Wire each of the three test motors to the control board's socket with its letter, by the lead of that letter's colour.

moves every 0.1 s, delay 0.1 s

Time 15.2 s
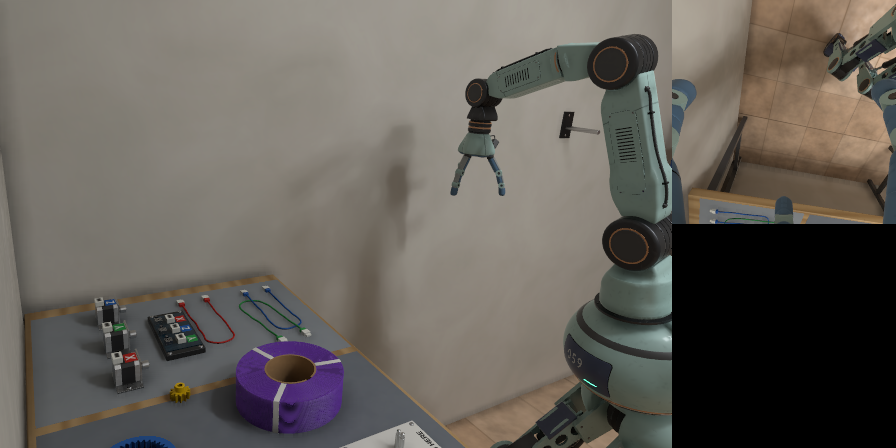C517 R599573590500600500525500403142t500418647i571541647m429541647e647488521

hold
R495500487500497500500
R487500468500492500500
R482500456500488500500
R481500452500485500500
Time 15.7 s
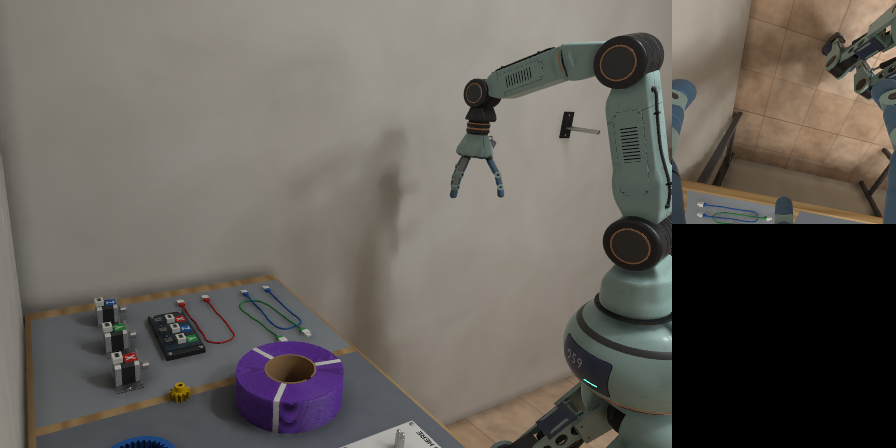C517 R595573581500600500532500405142t500418647i571541647m429541647e649487518

R482500454500483500500
R483500455499483500500
R482500455499483500500
R481500454499484500500
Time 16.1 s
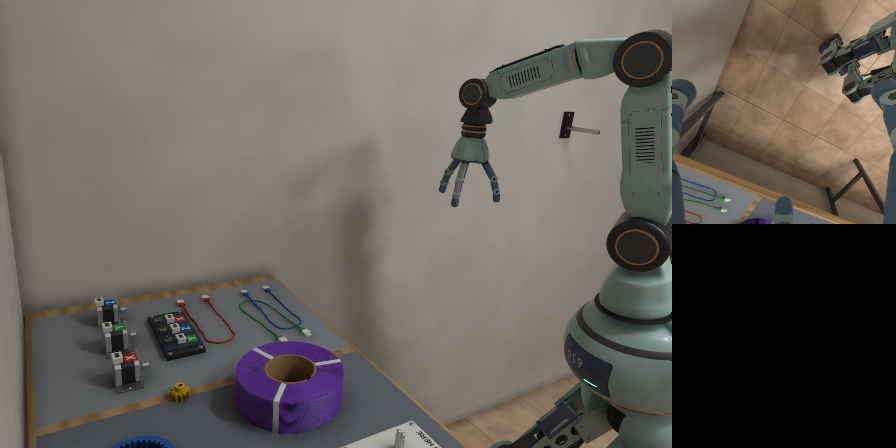C517 R587573561501600500555500416142t500418647i571541647m429541647e653486510

R484500459499488501500
R487500467499492501500
R492500480499495500500
R496500492
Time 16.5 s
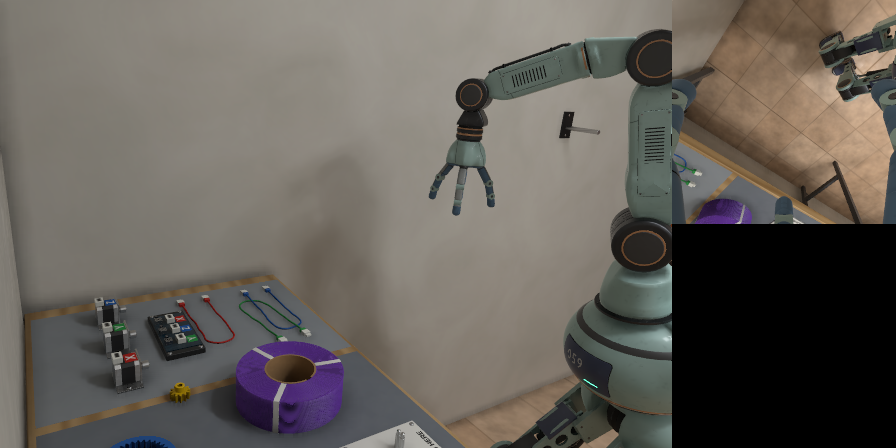C517 R581573546500600501567500426142t500418647i571541647m429541647e656485508

hold
hold
hold
B503499501
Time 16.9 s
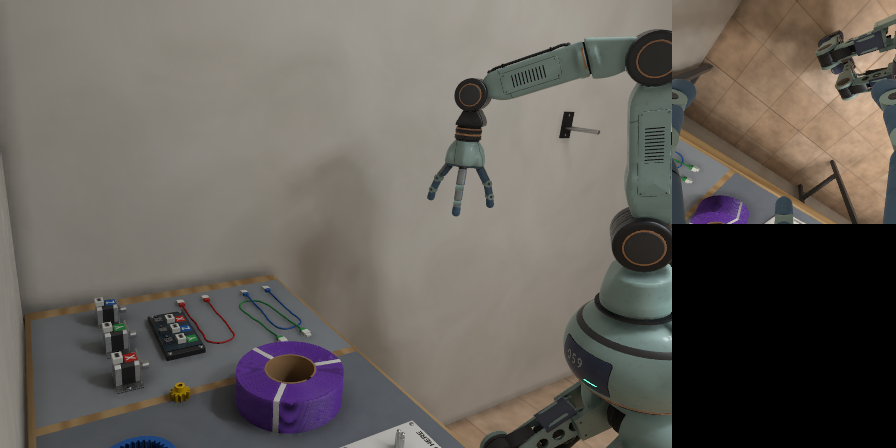C517 R580573544501600500568500427142t500418647i571541647m429541647e656485508

B510497504
B519495509
B529493513
B538491517
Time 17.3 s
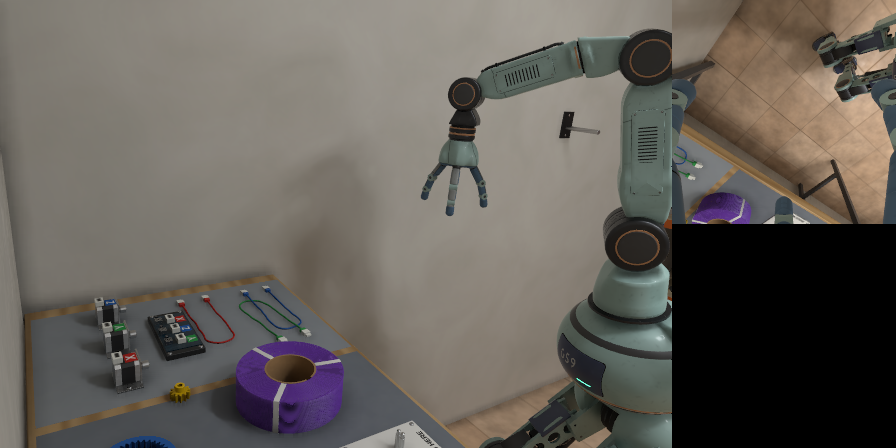C517 R574573542500600500570500428142t500418647i571541647m429541647e651485508

B547489520
B553487523
B559485526
B563484528
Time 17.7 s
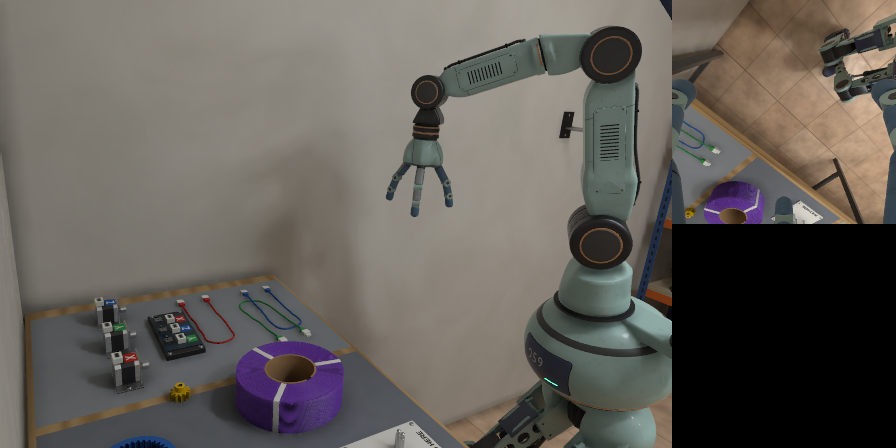C517 R551573536500600500574500433142t500418647i571541647m429541647e632485507

B566484529
B566485529
B567485529
B563485527
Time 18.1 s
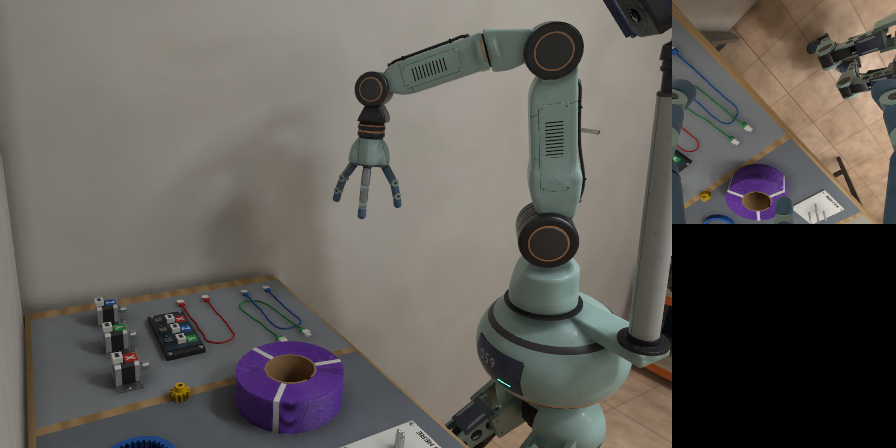C517 R519573525501600500580500440142t500418647i571541647m429541647e603485503

B561485527
B555487524
R502499500 B549488522
B542489519
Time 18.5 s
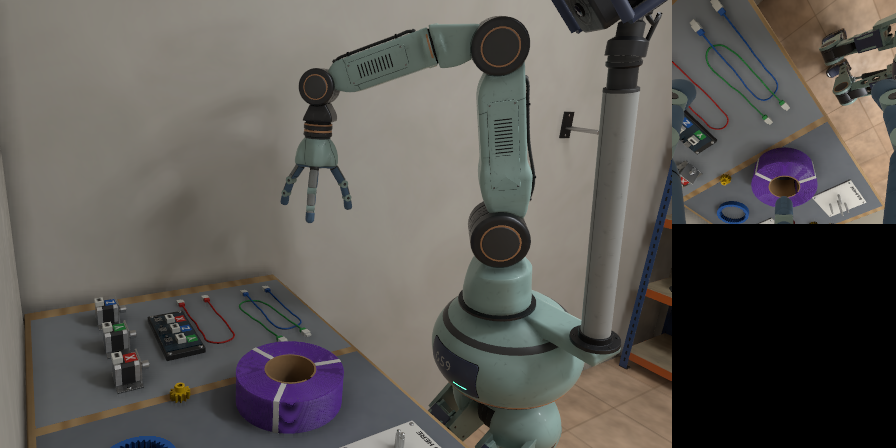C517 R492573513501600500584499446142t500418647i571541647m429541647e577485498

B534491515
B525494511
B515497506
hold
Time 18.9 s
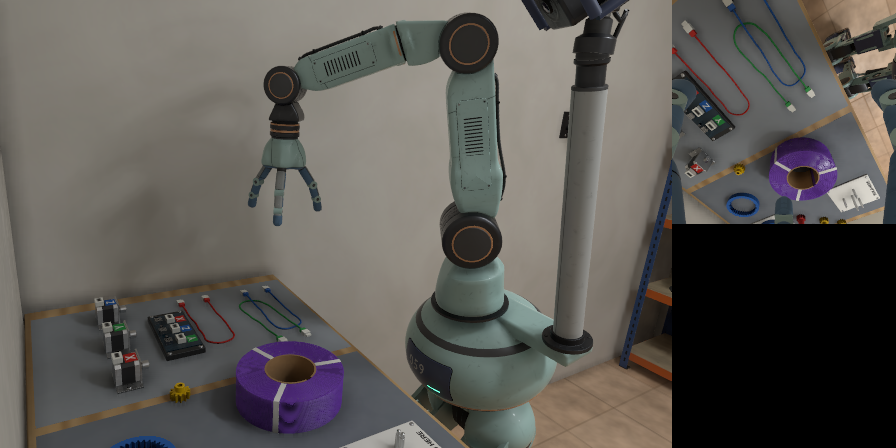C517 R478573506501600500586499449142t500418647i571541647m429541647e561485493

hold
hold
hold
hold
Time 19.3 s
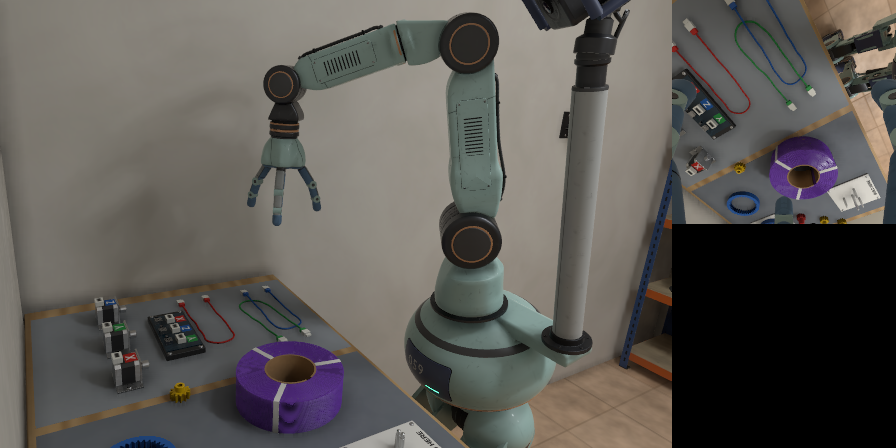C517 R478573506501600500586500450142t500418647i571541647m429541647e560485493

hold
hold
R497503500501501501500t500507500i494497500m506497500
R493505499t500512500i490494500m510494500
R492506499501501501500t500511500i490494500m510494500
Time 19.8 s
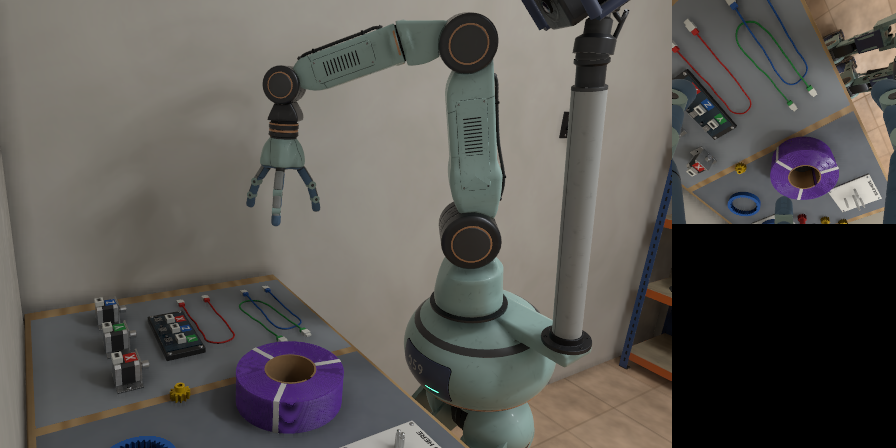C517 R477573506500600501586500449142t500419647i570540647m430540647e560485493

R492507499501502501500t500509499i491495499m509495499
R492507500502502501500t500506500i491495500m509495500
R491507500502502502500t500505500i490495500m510495500
R489508499502503503500t500505500i490494500m510494500
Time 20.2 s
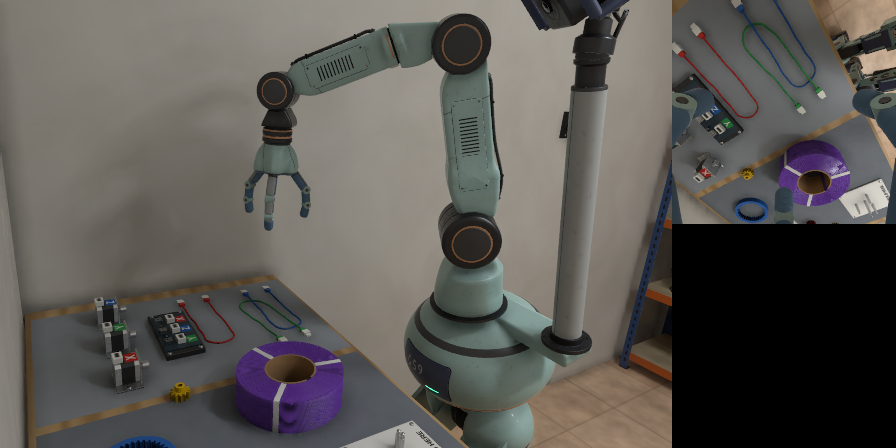C517 R474576505499600503585502447116t500433647i557533647m443533647e557486493

R488510499503503503500t500507500i490494500m510494500
R487511499504503503500t500508500i490494500m510494500
R486511499503504503500t500508500i490494500m510494500
R487511498503504503500t500508500i490494500m510494500
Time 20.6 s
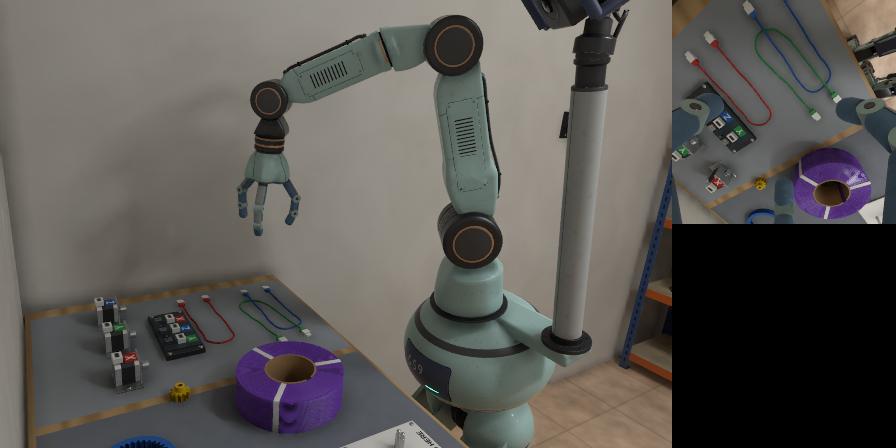C517 R468580505495600507582508444094t500440647i545526647m455526647e553487493

R487510498504504504500t500508500i490494500m510494500
R487510499504505504500t500509500i489494500m511494500
R487510499504505504500t500510500i489494500m511494500
R487511499505505504500t500512500i489494500m511494500
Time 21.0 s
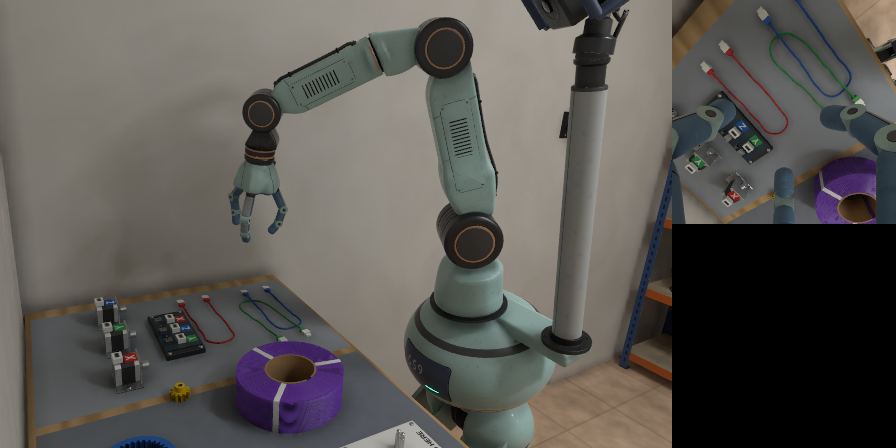C517 R462585505491599513578515439069t500450647i534520647m466520647e548488493

R487511499505505504500t500512500i489494500m511494500
R488511499504505504500t500512500i489494500m511494500
R489510499504504504500t500512500i495497500m505497500
R488510499504504504500t500513500i495497500m505497500
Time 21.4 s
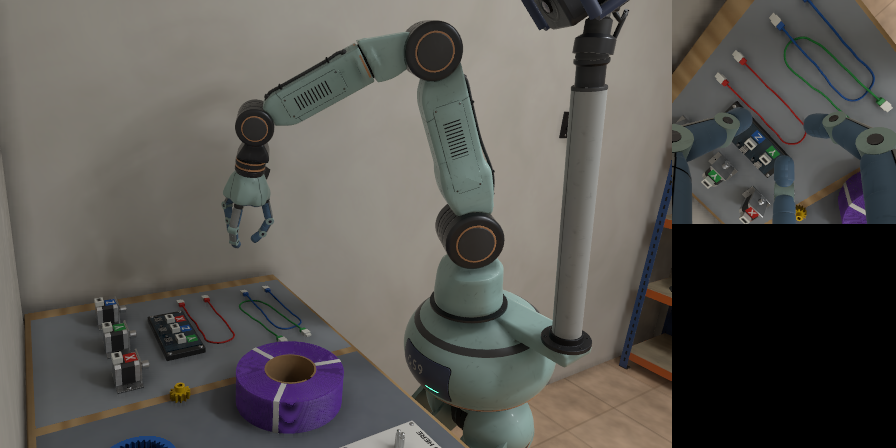C517 R457589505487597520572523435041t500464647i521513647m479513647e543490492

R489509499504505504500t500513500
R489509499504505504500t500504498i492495497m508495497
R489510499504504504500t500513494i480488489m520488489
R489510499504504504500t500502500i501500500m499500500
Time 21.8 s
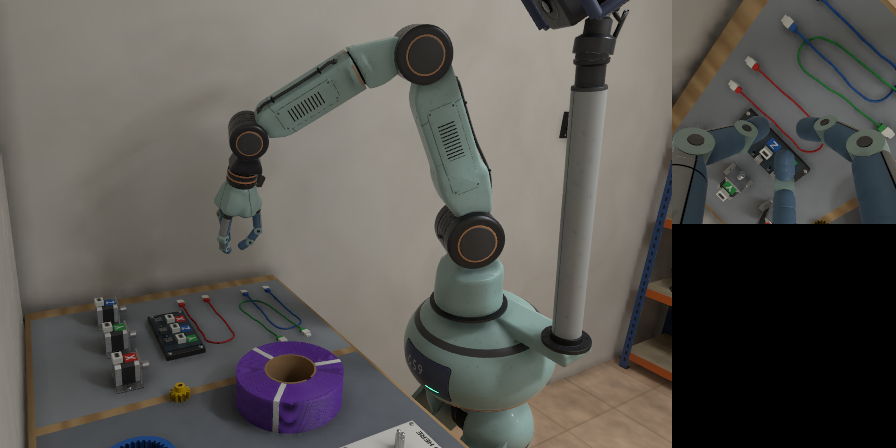C517 R452593504483595526567531432025t500478647i517510647m483510647e539492491

R490509499504505504500i505503502m495503502
R490510500504505504500
R489510500504504504500t500499501
R489509499504504503500
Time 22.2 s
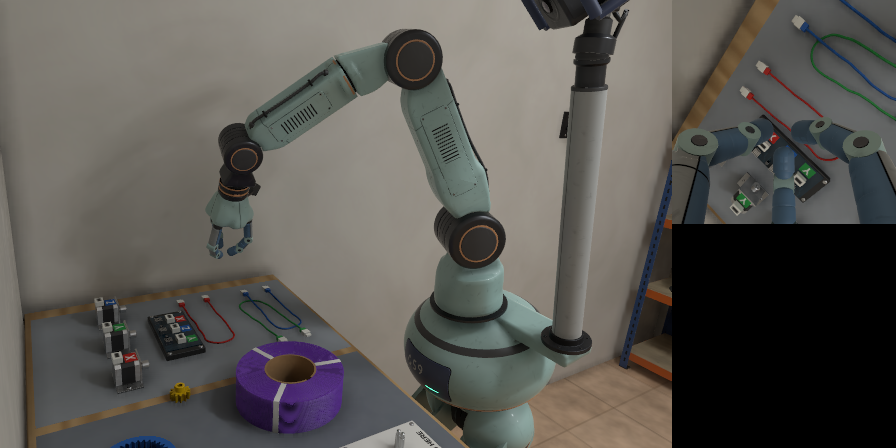C517 R447598504480592534559539429019t500481646i515508646m485508646e534494490

R489509499505504503500
R489510499505505504500
R489511499504505504500
R488511499504504504500
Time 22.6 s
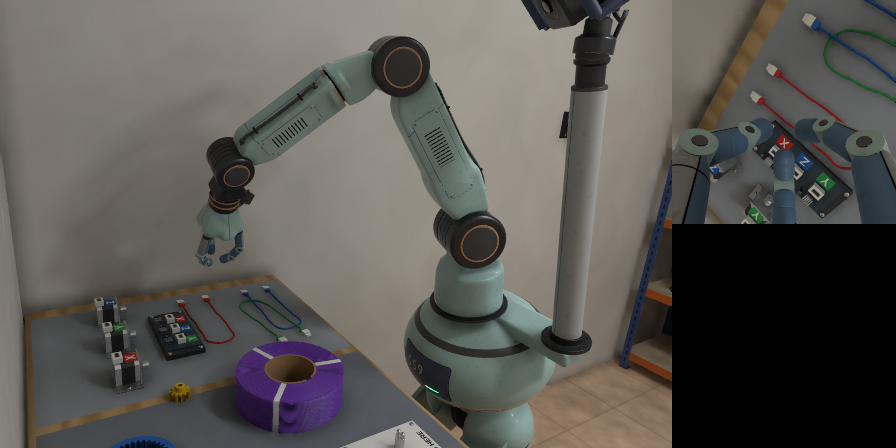C517 R442602504478588542552547429021t500481647i516509646m484509646e528498488

R489512500504504504500
R488512500504505504500
R488511500504505504500
R488512500504504504500
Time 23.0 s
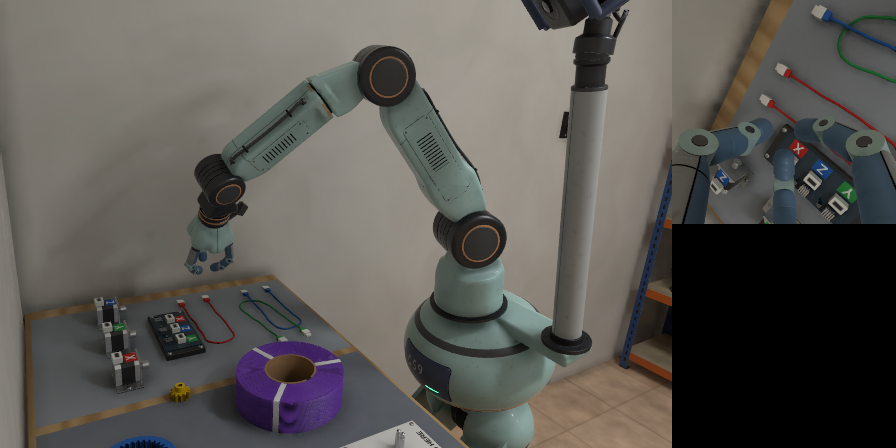C517 R437607504476584548544554428021t500481647i516509646m484509646e522502486

R488512500504504504500
R489513500504504503500
R489513500503504503500
R488513501503503503500
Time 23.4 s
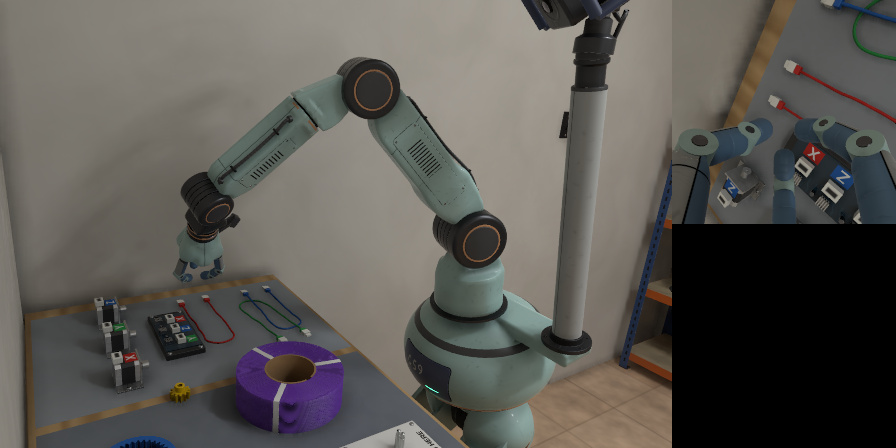C517 R432612504476580555537560429021t500481647i516509646m484509646e515508483

R488513501503503503500
R491511501503503503500
R494509501502502502500
R496508501501501501500
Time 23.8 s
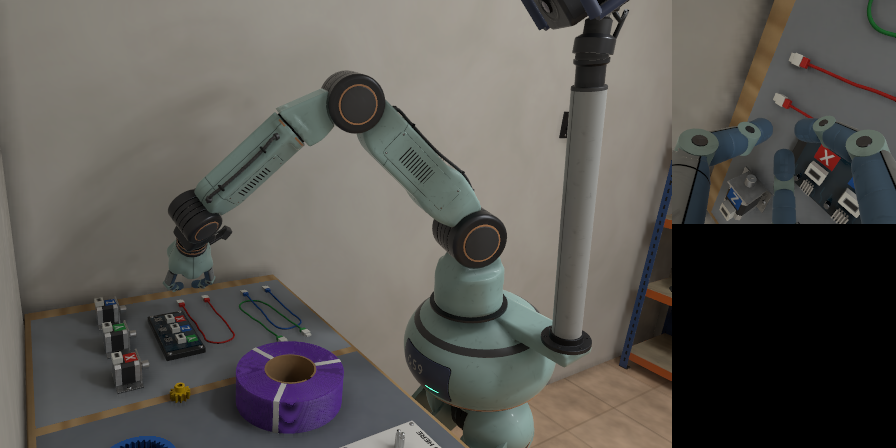C517 R427617505475576560531565430021t500481647i516509646m484509646e509514482

R496507502501501501500
R496507502501501501500
R496507502501501501500
hold
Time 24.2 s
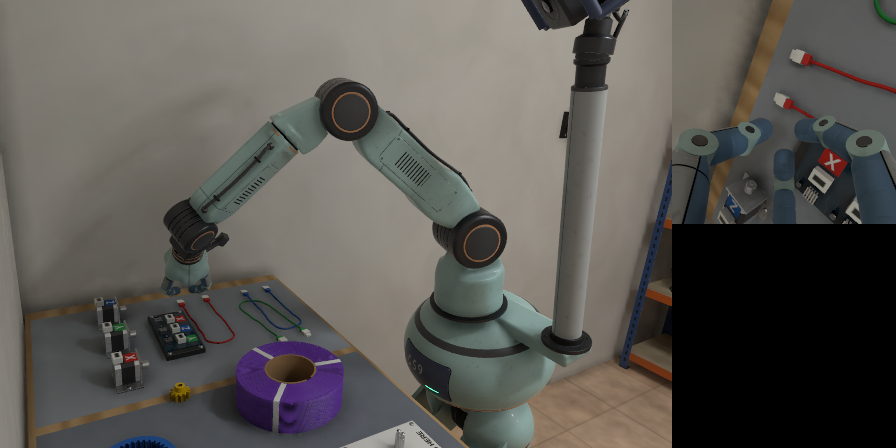C517 R426620506475575561528566431021t500481647i516509646m484509646e507517481

hold
R500500500
hold
R500502501t500504500i497498500m503498500
R498509507t500507497i491495496m509495496
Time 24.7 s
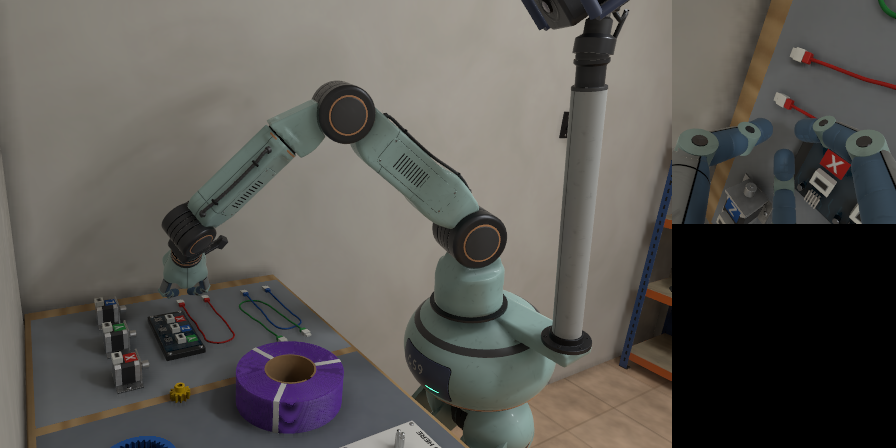C517 R425622506475575562528567431021t500481647i516509646m484509646e506518481

R496517513501500500500t500503500i498499500m502499500
R495522516t500508497i490494495m510494495
R496523515501499501500t500497501i503502502m497502502
R496521513t500506497i492495496m508495496
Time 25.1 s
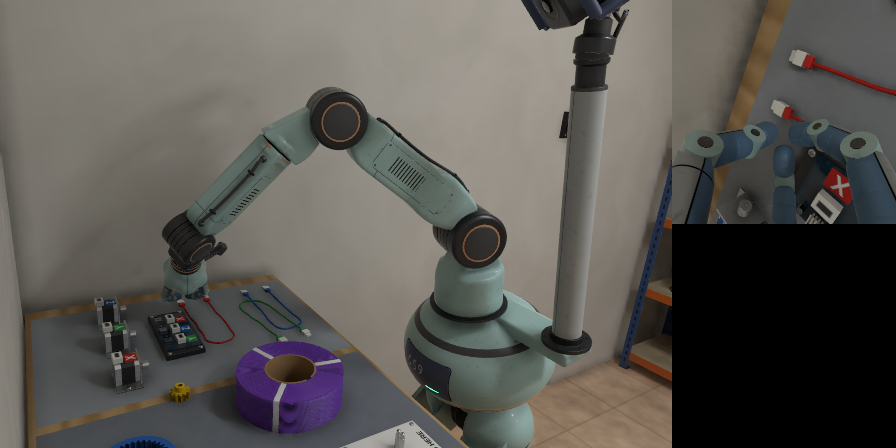C517 R424628511475574563528567431010t500486645i511506645m489506645e502522482

R497518511t500496502i505503503m495503503
R498513507
R499507504
hold
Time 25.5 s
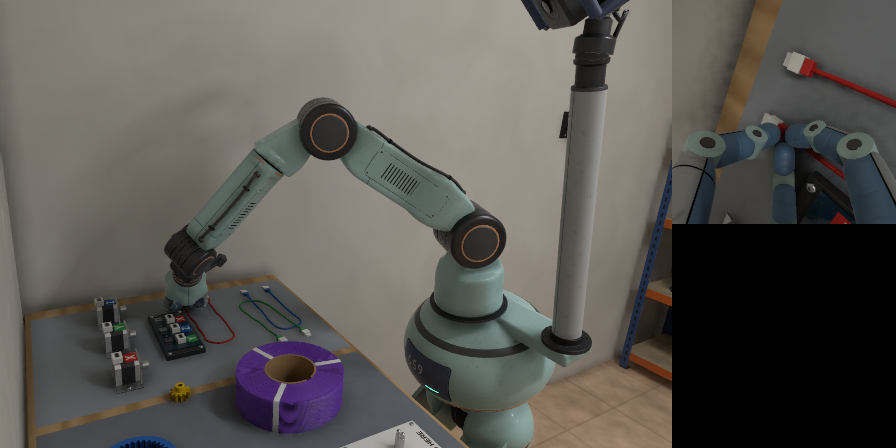C517 R422636515474573563528568432009t500486646i510506645m490506645e499527484

hold
R500503500t500505500i498499501m502499501
R500504500
R500505501t500505500i497499501m503499501
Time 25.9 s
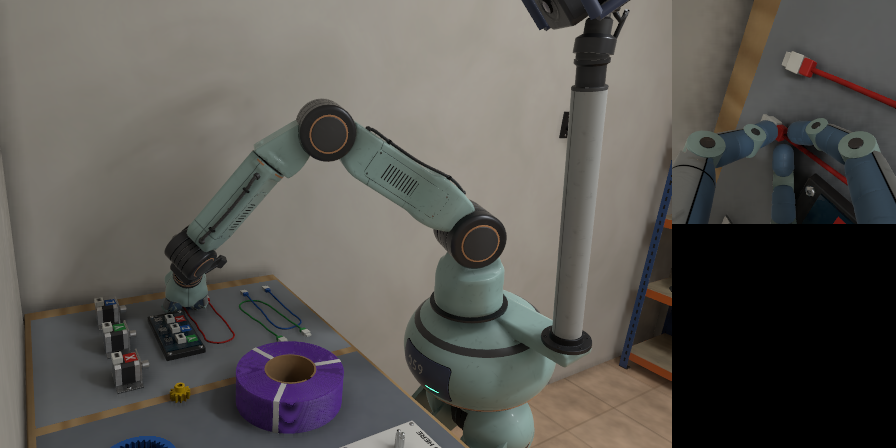C517 R422636515474573563528568432009t500487647i511505646m489505646e499527484

R499506501t500505500i496500501m504499501
Rt500505500i496500501m504500501
Rt500505500i496501501m504501501
Rt500500499i495501500m505500500
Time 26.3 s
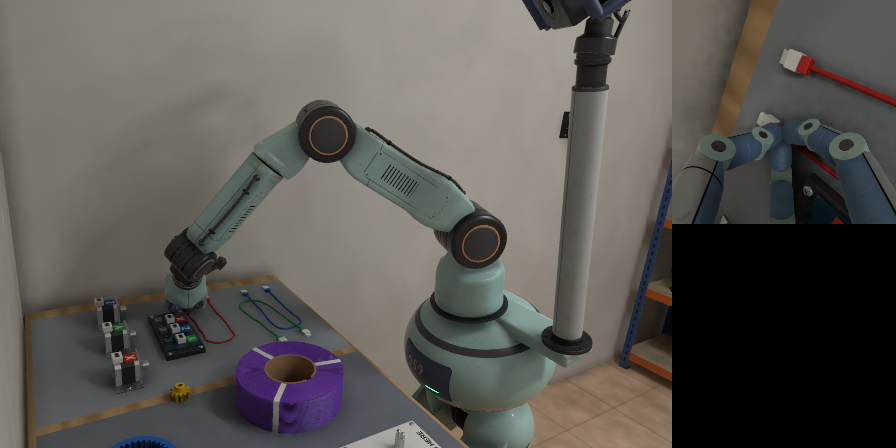C517 R422637515474573563528568432002t500491648i509501646m492502646e498528484

Ri494500500m505500500
Ri493500500m506500500
Ri493500500m506500500
R500500502t500503499i495502499m504502499
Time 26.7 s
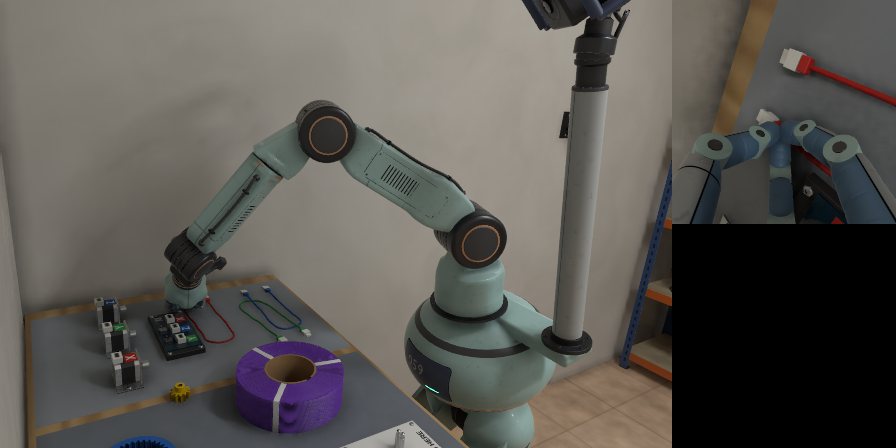C517 R422637515474573563528568432001t500488648i507499648m493500647e498528484

R500496502t500517491i479493486m520493486
R500493502t500530480i465484467m535484467
R500490501t500536471i458479451m542478452
R500487500t500532476i461480458m539480459
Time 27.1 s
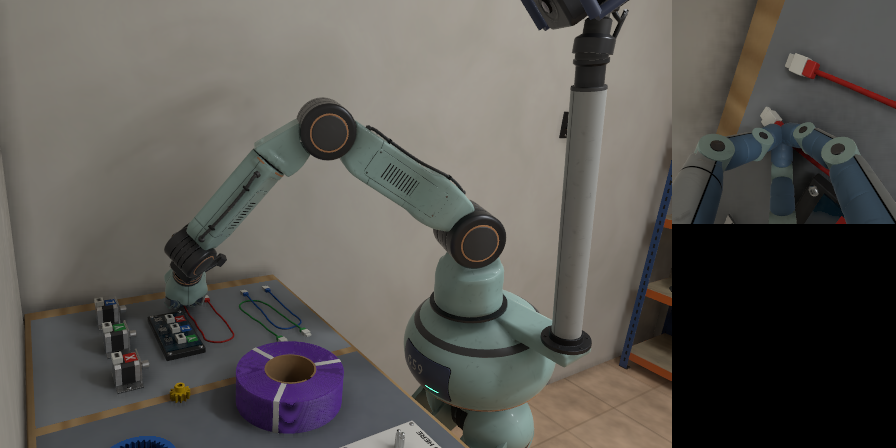C517 R422635516474573563528568432000t500492646i505500647m495501647e499527484

R500485500t500532476i461480457m539479458
R500484500t500532475i460479455m539479456
R500485500i459479454m540479455
R500491500t500533474i459479453m540478454
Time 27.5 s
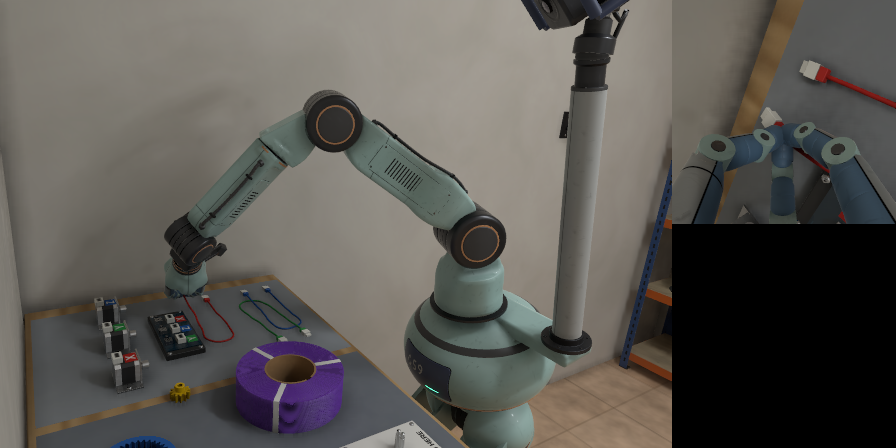C517 R422628516474573563528568432000t500493645i505501647m495501647e501523485

Ri459479452m541478453
hold
hold
hold
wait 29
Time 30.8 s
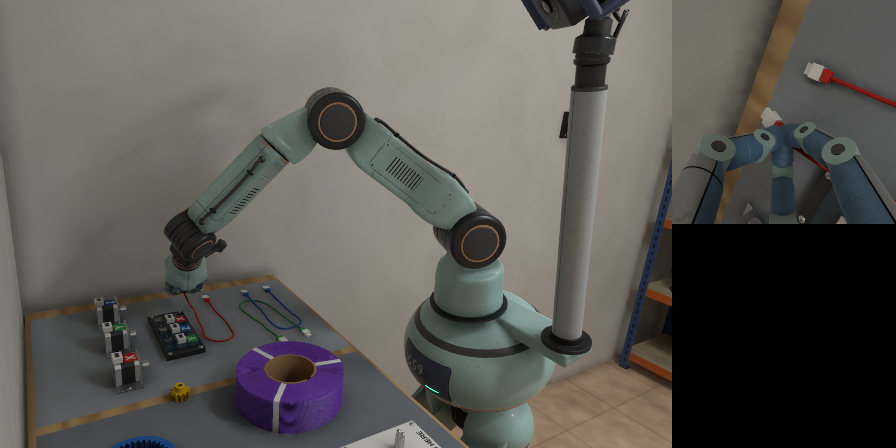C517 R422627516474573563528568432000t500493645i505501647m495501647e502522485

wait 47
Ri459478452
hold
hold
hold
hold
hold
hold
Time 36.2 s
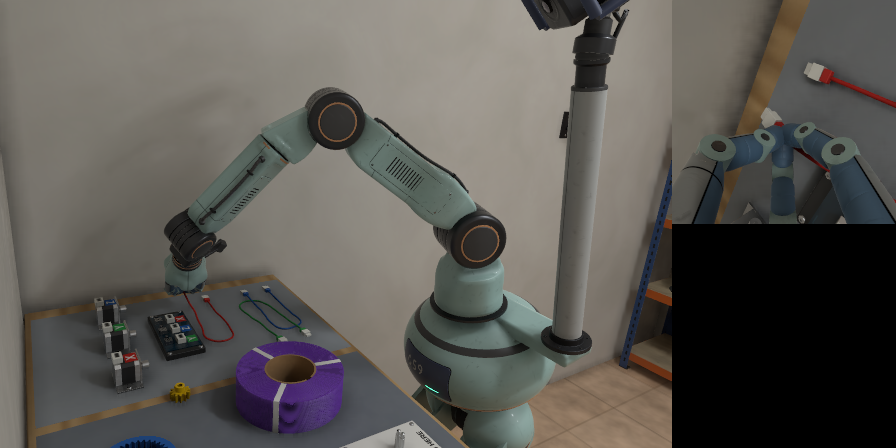C517 R422627516474573563528568432000t500493645i505501647m495501647e502522485

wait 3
R500494499495503501500
R500487499490507502500
R501483499484511504500
R501483498480513504500
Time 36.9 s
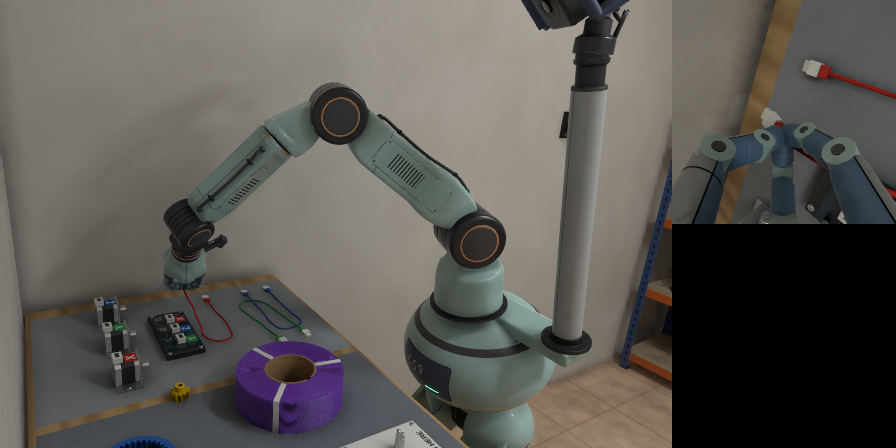C517 R422624515476579557521561424000t500493645i505501647m495501647e504520486

R500484497479514504500
R500486495479513504500
R500488494478512505500
R500488494478512506500
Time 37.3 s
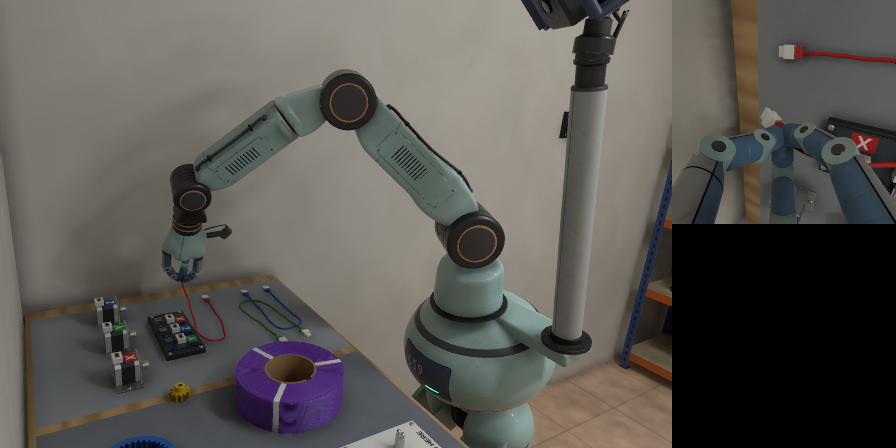C517 R422617513480592535501536407000t500493645i505501647m495501647e508513491

R501490494478513505500
R501492492478512505500
R501492491478512506500
R501492491479513506500
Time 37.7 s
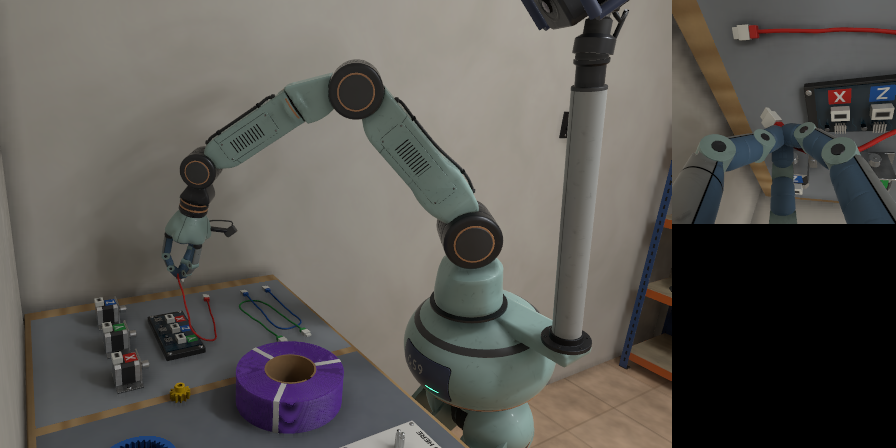C517 R423614510477597511483507402000t500493645i505501647m495501647e512509497

R501493491479514506500
R501493490479514507500
R502494489479514507500
R502494488480515507500
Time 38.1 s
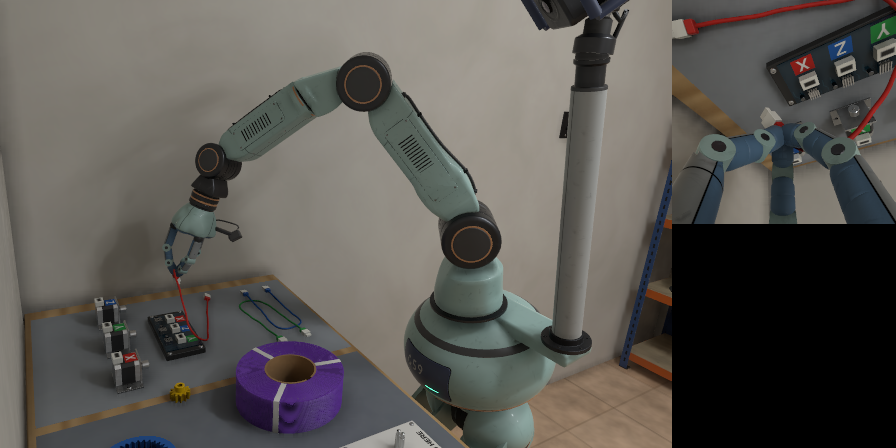C517 R423611505467594488464475410000t500493645i505501647m495501647e516505500

R501495486481516506500
R501497485481517506500
R501504484482518505500
R501512486484518503500
